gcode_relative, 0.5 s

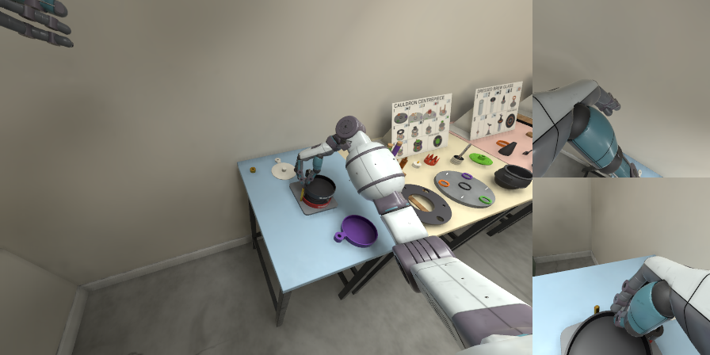R 693 -245 948, -31 15 -94, 52 85 -4, 0, tips 21 49 153, 34 64 155, 8 66 154. L 657 308 1470, 40 -79 -46, -76 -57 32, 119, tips 21 14 152, 30 -130 154, 6 -130 154. Base. Camera 152 -11 1516, 71 -10 -70, -13 -99 0

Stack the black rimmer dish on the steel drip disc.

T1 G91 G1 X0.2 Y0.7 Z-7.7 A0.1 B0.0 C-0.5 S0.0
